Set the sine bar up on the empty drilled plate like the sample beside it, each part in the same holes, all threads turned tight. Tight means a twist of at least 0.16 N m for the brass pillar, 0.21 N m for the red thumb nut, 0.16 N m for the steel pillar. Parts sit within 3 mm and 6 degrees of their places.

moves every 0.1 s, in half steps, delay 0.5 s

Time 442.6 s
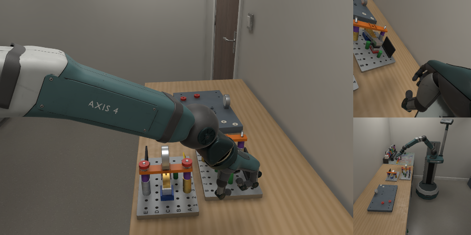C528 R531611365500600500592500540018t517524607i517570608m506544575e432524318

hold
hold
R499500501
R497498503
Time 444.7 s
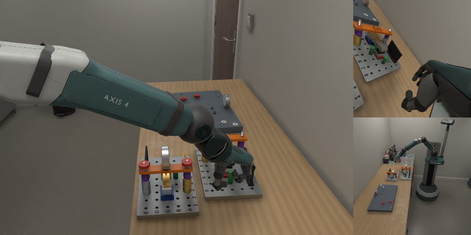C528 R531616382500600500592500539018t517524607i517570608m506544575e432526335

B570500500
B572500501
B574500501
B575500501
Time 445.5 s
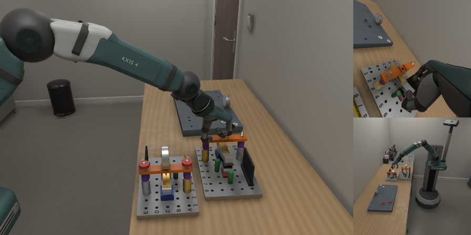C528 R528616434500600500592500540018t517524607i517570608m506544575e430526387

B573500501
B570500501
B567500501
B564500501
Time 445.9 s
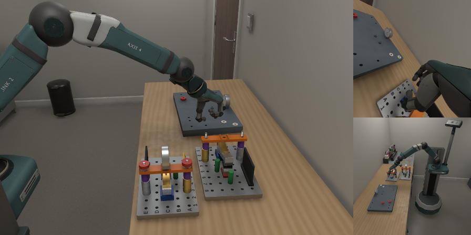C528 R526616467500600500592500540018t517524607i517570608m506544575e428526419

B561500501
B557500500
B552500500
B546500500
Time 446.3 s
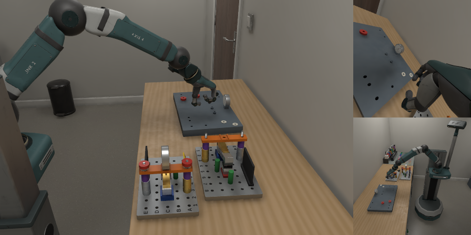C528 R525616498500600500592500540018t517524607i517570608m506544575e427526450

B541500501
B535500501
B530500500
B524500500
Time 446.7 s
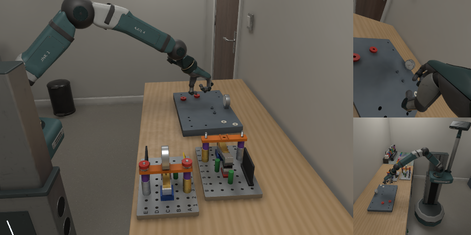C528 R523616524500600500591500540018t517524607i517570608m506544575e425526476

B517500500
B510500500
hold
hold
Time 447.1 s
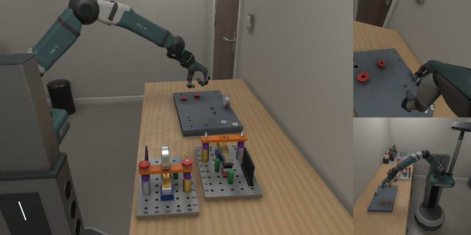C528 R522616542500600500591500541018t517524607i517570608m506544575e424526494

hold
R508502488500502500500
R517506477500504500500
R529512461500508500500
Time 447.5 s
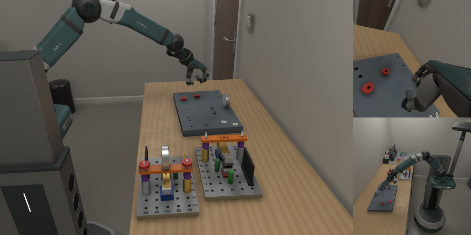C528 R522616550500600500591500541018t517524607i517570608m506544575e424526502

R540516446500512500500
R552518432500514500500
R557520423500514500500
R562522416500516500500
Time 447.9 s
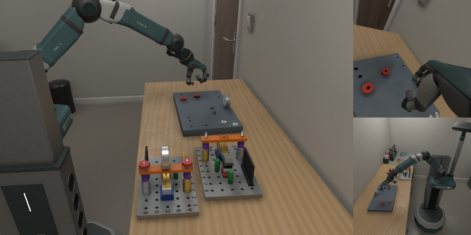C528 R522616549500600500592500540018t517524607i517570608m506544575e424526502

R562522413500516500500
R562522413499516499500
R560524414499514499500
R562526416499514499500
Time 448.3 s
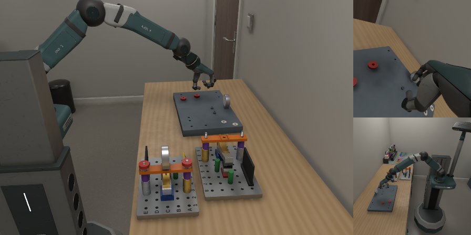C528 R530619539500600500594500533018t517524607i517570608m506544575e429529499

R559530419500514500500
R551534431501512499500
R540536443500508497500
R525538465499504499500
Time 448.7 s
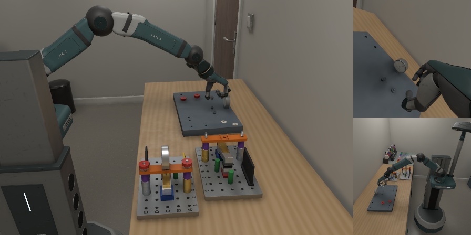C528 R543624521499600500598501522018t517524607i517570608m506544575e437537493

R509536484500502500500
R502526496
R500514497
hold
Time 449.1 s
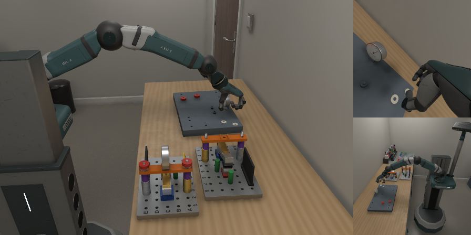C528 R555630505499600500599501512018t517524607i517570608m506544575e445548487

R500502500
hold
hold
hold
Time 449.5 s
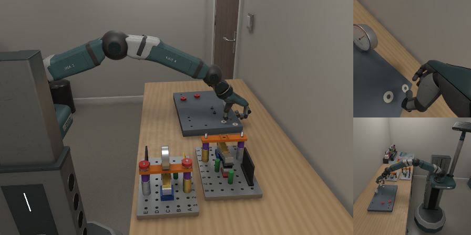C528 R558637501499600500600501510018t517524607i517570608m506544575e448554486

R499512501
R500522503
R500526503
R500520500
R499512501
hold
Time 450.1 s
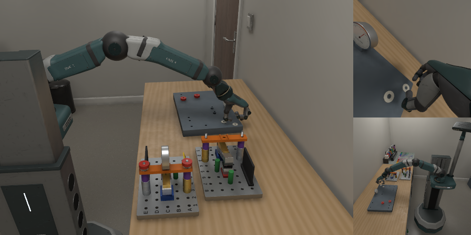C528 R559638501500600500600500510018t517524607i517570608m506544575e448555486

R500502500
hold
Rt501505500i500495500
hold
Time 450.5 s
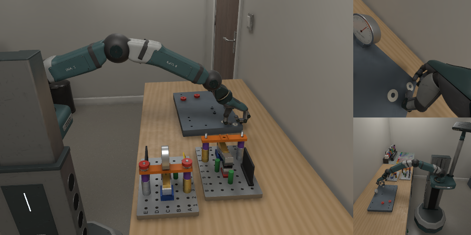C528 R559642501500600500599500510018t517524607i517570608m506544575e449557486

Ri501495500
Ri500495500
Rt500502499i500495500
Ri500495500
Rt500503500i500495500
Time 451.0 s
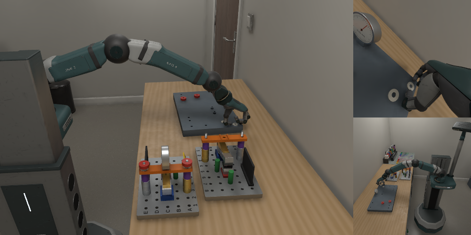C528 R559643501500600500599500510014t517526607i517567608m506544575e449557486

Rt500499500i500499500
Rt500502499i500498499m500500498
Rt501503498i501498498m500500497
Rt501504498i501496498m500500497
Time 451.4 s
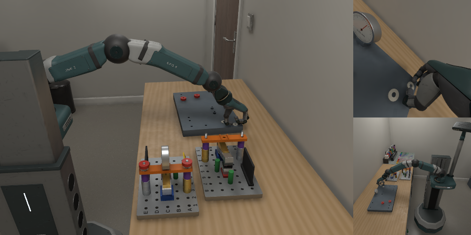C528 R559643501500600500599500510008t517529606i518561608m506543574e449557486

Rm500500497
Rm500500497
Rt499503498m500500497
hold
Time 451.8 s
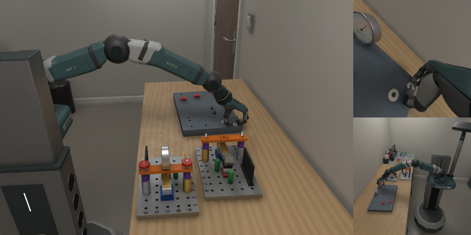C528 R559643501500600500599500510008t517529607i518561608m506544573e449557486

R500500500m500500497
R500490500
R500478497
R497462484500502500500m500501498
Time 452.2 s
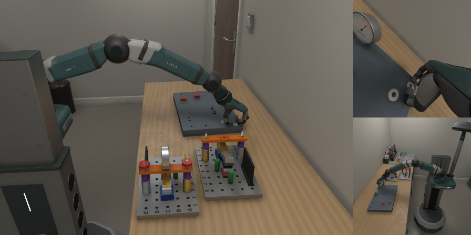C528 R558643501500600500599500510007t518530607i518561608m506544569e449557486

R495452464500504500500
R492446440500508500500
R489444421500512500500
R489442406500514500500
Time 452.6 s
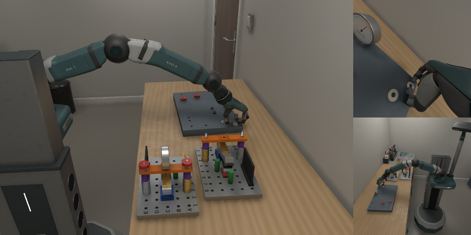C528 R558642501500600500599500510007t518531607i518561608m506544566e449557486

R488444401500516500500
R488448399500516500500
R488450399500516500500
R487452394499516501500
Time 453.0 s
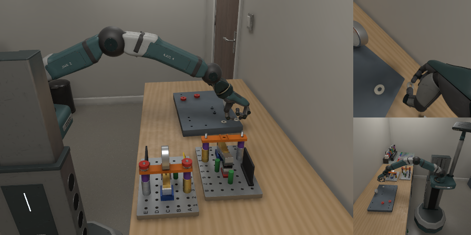C528 R557632492500600500600500506007t518531607i518561608m506545565e446550483

R487454394499516501500
R488464401500514500500
R490478416500514500500
R492504443
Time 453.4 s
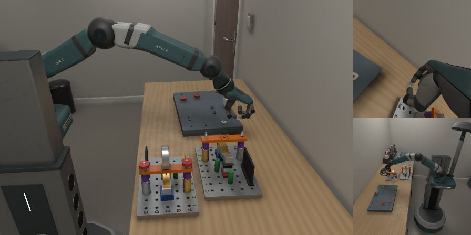C528 R555620471500600500600500494007t518531607i518561608m506545565e442542475

R498524470499504501500
R499526490
R500516497
R499506499
